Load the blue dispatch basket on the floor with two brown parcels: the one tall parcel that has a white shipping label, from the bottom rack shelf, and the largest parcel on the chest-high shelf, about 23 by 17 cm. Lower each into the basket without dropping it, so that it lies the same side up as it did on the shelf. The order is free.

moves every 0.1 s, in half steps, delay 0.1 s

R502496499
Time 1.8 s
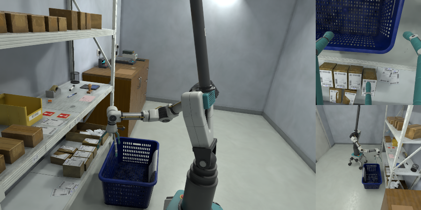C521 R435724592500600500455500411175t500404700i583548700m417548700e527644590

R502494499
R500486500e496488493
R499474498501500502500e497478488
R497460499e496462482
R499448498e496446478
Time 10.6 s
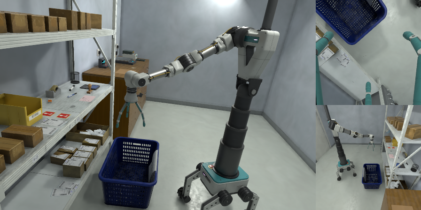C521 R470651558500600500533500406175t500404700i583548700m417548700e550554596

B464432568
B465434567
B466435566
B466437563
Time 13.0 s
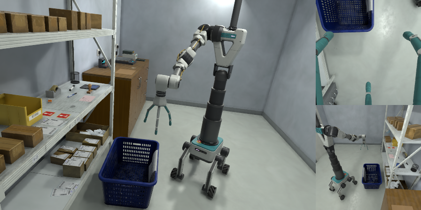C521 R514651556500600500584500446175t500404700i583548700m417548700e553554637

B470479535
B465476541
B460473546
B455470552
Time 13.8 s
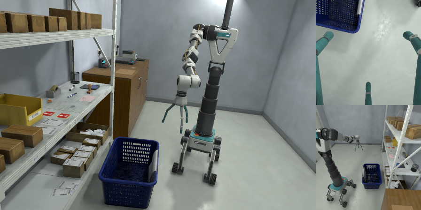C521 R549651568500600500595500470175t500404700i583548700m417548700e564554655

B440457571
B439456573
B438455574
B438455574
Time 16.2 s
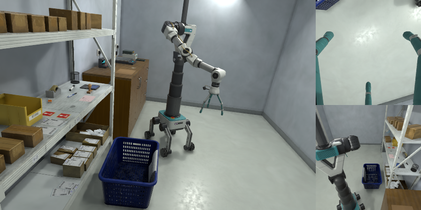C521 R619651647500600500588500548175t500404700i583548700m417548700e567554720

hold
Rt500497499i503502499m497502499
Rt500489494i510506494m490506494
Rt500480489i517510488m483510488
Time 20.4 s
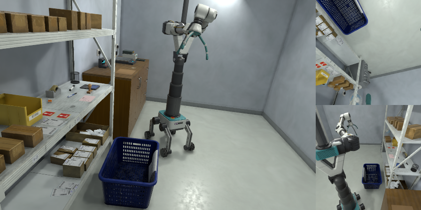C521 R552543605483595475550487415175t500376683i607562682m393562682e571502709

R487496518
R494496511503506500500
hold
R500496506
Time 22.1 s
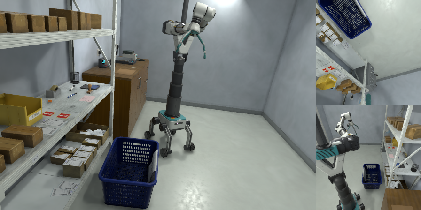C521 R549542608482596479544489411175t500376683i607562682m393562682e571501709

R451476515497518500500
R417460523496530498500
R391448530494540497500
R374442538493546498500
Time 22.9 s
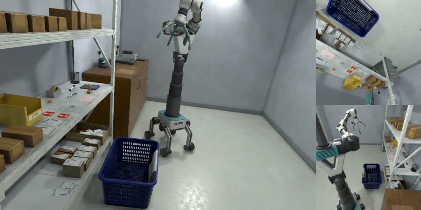C521 R521531616477596482511484402175t500376683i607562682m393562682e567499707

R370440564490552498500e465480486
R374440571492552500500
R377440574490550501500
R378442581490550501500
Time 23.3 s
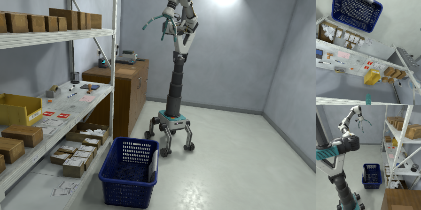C521 R501522625473595484484479404175t500376683i607562682m393562682e563496705

R381444584489550500500
R384444589489550500500e462472489
R386444592489550500500e468464495
R391446597487548501500e466464493
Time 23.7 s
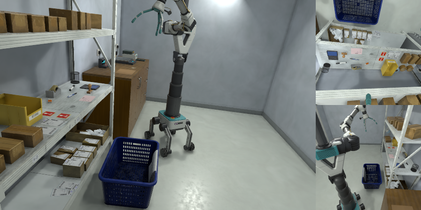C521 R482514637470594485459473413175t500376683i607562682m393562682e558494703

R393446600489548502500e462470492
R396448605489548502500
R397448607489548502500
R400450613486546502500e461462496
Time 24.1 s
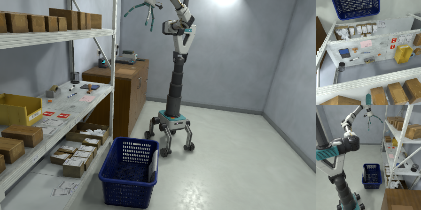C521 R465506652466593487439468428175t500376683i607562682m393562682e554488702

R404452614486546502500e465456500
R407452617486544502500
R410454620486544502500
R403460616489536502500
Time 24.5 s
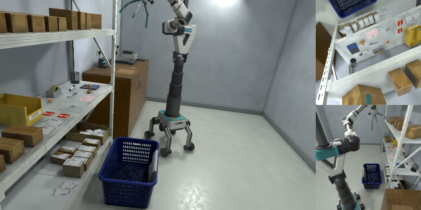C521 R450499669462592489424463447175t500376683i607562682m393562682e549482702

R396468611490530501500
R386478604492518500500
R378486598492510500500e404458500
R372490595e398454505
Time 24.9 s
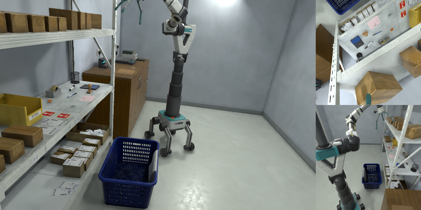C521 R434494685461591489417460461175t500376683i607562682m393562682e539477701

R372494592494500500500
R371494590494498500500
R372496589494498500500
R375496586494498500500
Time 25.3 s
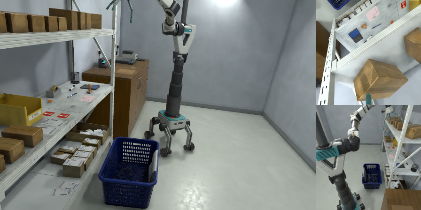C521 R414493698461591487417459463175t500376683i607562682m393562682e524469703

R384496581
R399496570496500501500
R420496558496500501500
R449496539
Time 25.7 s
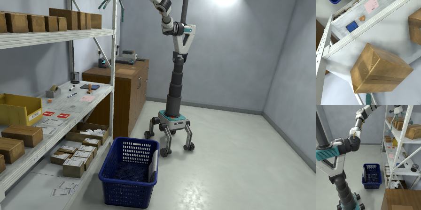C521 R396493710462591484417459463175t500376683i607562682m393562682e507463707

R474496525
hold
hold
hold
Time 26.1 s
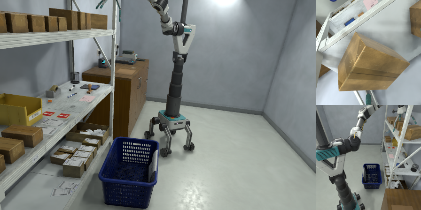C521 R391493713462591483417458463175t500376683i607562682m393562682e501461709

hold
R482502516507502502500
R462506527515504502500
R436514543524508502500e430526508
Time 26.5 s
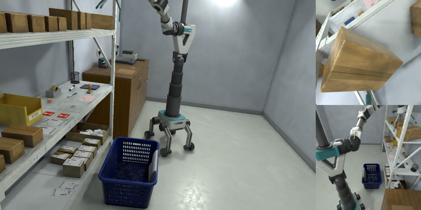C521 R390493714461591485417458463175t500376683i607562682m393562682e500462709

R422520551530510502500
R422532548527508502500
R433544543523508504500
R454552530
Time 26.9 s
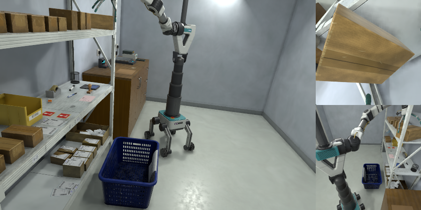C521 R379497721460592499415463461175t500376683i607562682m393562682e491466710

R471556519508502503500
R485554511
R491548508
R497534506500500500500
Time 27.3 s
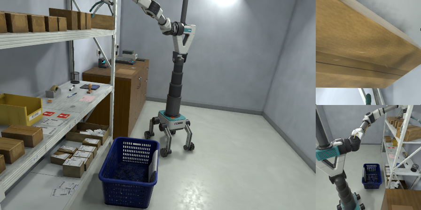C521 R373505724459591505415464461175t500376683i607562682m393562682e486472709

hold
hold
hold
hold
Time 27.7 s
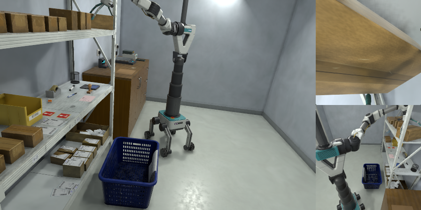C521 R373508724459591505415464461175t500376683i607562682m393562682e486474708

R497502503
R498502504
R511502509499504501500
R525502515499506501500
R538500520499508501500t500499500
R547496524500508500500e530508485
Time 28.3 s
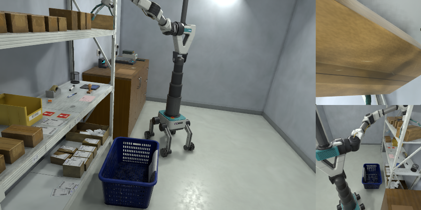C521 R375509725460591505415464462175t500376683i607562682m393562682e487475707

R550494524500508500500e529506487
R547496524500508500500t500501500e527506488
R533498518
hold
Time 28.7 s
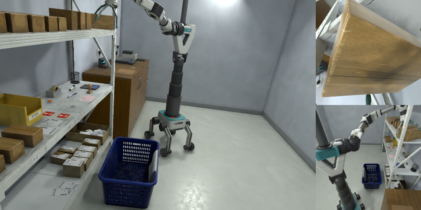C521 R382509728459591507413464466175t500375683i607562682m393562682e493475705

hold
hold
hold
Rt500503501i497498501m503498501
R501496504t500510505i492495505m508495505
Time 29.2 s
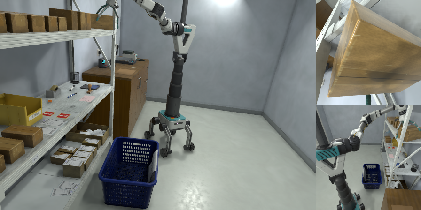C521 R383509729460591507413464467175t500376683i607562682m393562682e494476704

Rt500513507i489493508m511493508
Rt500512508i490494509m510494509
Rt500510507i490494509m507496506
Rt500512508i489494508m500500499
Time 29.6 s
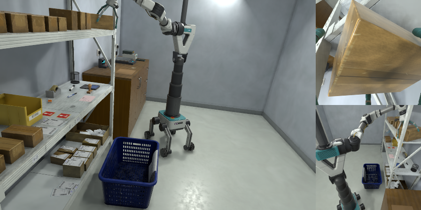C521 R383509729460591507413464467175t500391692i596555691m401557689e494475704

Rt500512507i488493507
Rt500512504i498499500
Rt500504500i489494504m514493507
Rt500512502i475486508m528485513
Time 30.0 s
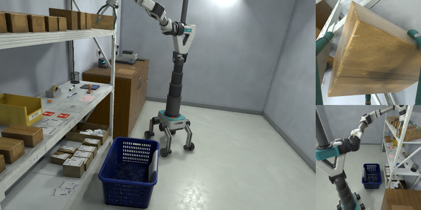C521 R383509729460591507413464467175t500406699i591552695m399557687e494475704

Rt500523505i458477511m543476515
Rt500526505i453475510m546475514
Ri453477510m546477513
Ri453478510
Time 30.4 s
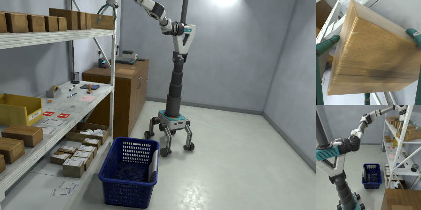C521 R383508729459591507413464466175t500419702i590547696m403552690e494475704

Rm546478513
Rm546479513
Ri453480509
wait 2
R499488499
R496472493m547480512
R493454487i453481509
R494440479t500516503i452485509m546484512
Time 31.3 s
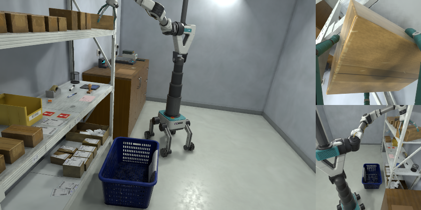C521 R383508729460591507413464467175t500418702i590544697m404549691e494475705

R494436464499498501500i451489509m543486511
R496442452496498501500t500514502i453492508m540488510
R499450435493500501500t500510502i455493508m538490509
R501460425493500501500t500508502i456494508m537491509
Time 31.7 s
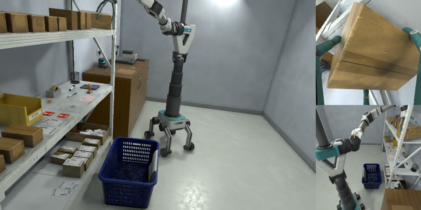C521 R381500724461592507412466466171t500423703i588539698m408545694e491471707

R503470424493500501500t500506501i458496507m535493508
R504480431493500501500t500506501
R504486455t500509501i453494508m539490509
R504488477
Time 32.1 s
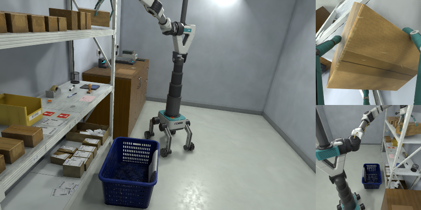C521 R381496711463593504412466467172t500422703i588540698m408545694e490469709

Rt501508501i454495508m538491509
Rt501507501i455495507m537492509
Rt501505501i456496507m536493508
Rt501504501i458497507m535494508
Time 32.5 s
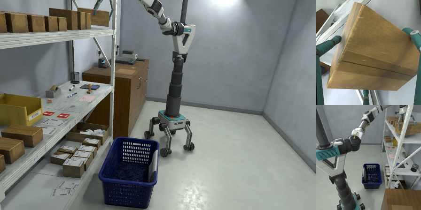C521 R381496708463593503412466468172t500422703i587540698m408545693e490469709

R504492504498500504500t501503501i459498507m534495508
Rm533495508
R517492503i457497507m535494508
R541490500t501507501i453495507m539492509e524504488
R574490497t501508501i451494507m541491509e553506478
R609488494497500503500t501508501m540492509
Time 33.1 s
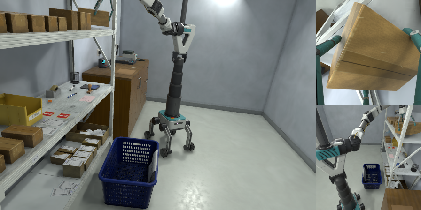C521 R382496708463593503412465468172t500422703i587540698m408545693e491469708

R633488490t501507501i452495507m539493509
R646488489t501505501i453496507m538494509
R650490488497500500500t501503500i455497507m536495508
R650492488t501502500i456498507m535496508
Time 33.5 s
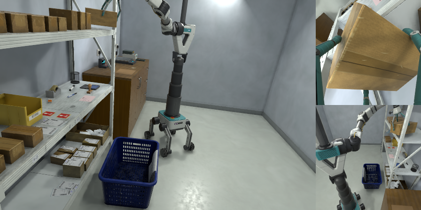C521 R400496706462593502412465468172t500423703i587541698m407545693e507471703

R652492490499500499500t501502500i457498507m534496508e608526487
R652492490t501501501i458499507m533497508e611528492
R652492490t501499501i460500507m531498508e619514504
R650490488t501498500i461501506m530499507e625508514
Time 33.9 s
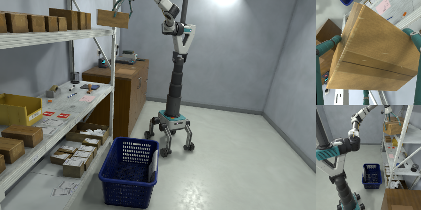C521 R422496703463593501412466468173t500422702i587541698m407545693e526475700

R652490490t501504500i453496507m538495508e628506523
R653492488500500500500t500513501i458484508m542484510e632496536
R640510489i457483507m543483510e622514534
R621542489500498500500t500510502i458485508m541485510e608538528
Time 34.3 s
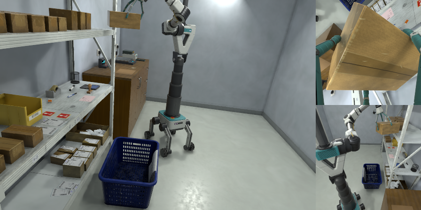C521 R445496700464593501411466468172t500422702i586541698m407545693e547476703

R592580490500496500500t500509502i459492508m536490509e586568516
R563610488500494500500t500507501i461495507m533493508e565582508
R539628483500490500500i462496507m532494508
R522634480499486499500t500508501i461496507m534493508
